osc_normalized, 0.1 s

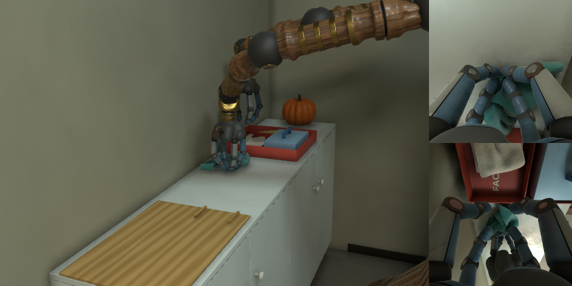R 789 -152 917, 0 9 -100, -71 70 6, 55, tips 0 -37 179, 37 0 179, 0 37 179, -37 0 179. L 768 48 781, 0 7 -100, 70 71 5, 17, tips 0 19 179, 15 0 179, 1 -18 178, -18 1 178. Base. Camera 56 1579 1391, 43 -85 -29, -90 -44 -4

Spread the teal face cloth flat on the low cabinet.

[0.000, 0.000, 0.000, 0.000, 0.000, 0.000, 0.44, 0.000, 0.000, 0.000, 0.000, 0.000, 0.000, 0.000, 0.000, 0.000, 0.000, 0.000, 0.000, -0.002, -0.005, -0.002, 0.000, 0.000, 0.000, 0.90, 0.000, -0.010, 0.000, -0.009, 0.000, 0.001, -0.001, 0.007, -0.002, 0.009, 0.000, -0.002, 0.000, 0.000, 0.000]
